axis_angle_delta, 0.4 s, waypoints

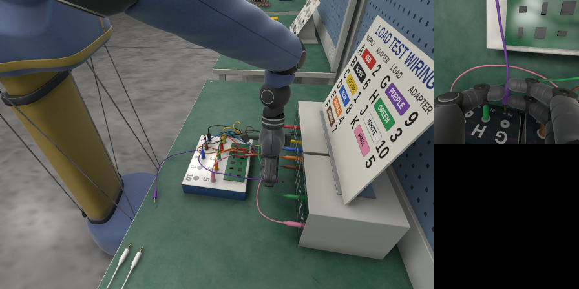R 756 -423 859, -1 -24 -97, 17 96 -24, 3, tips 0 -14 159, 15 11 160, -15 13 161. Base. Camera 639 -906 1416, -5 76 -65, 100 2 -5

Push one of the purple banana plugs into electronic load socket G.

position: -0.2 0.1 -1.1; rotation: 0.45 -0.86 -0.24 0.5; gripper: 0.0; thumb: 0.0 1.2 -0.7; index: 0.0 -0.8 -0.5; middle: 0.0 -1.1 -0.5
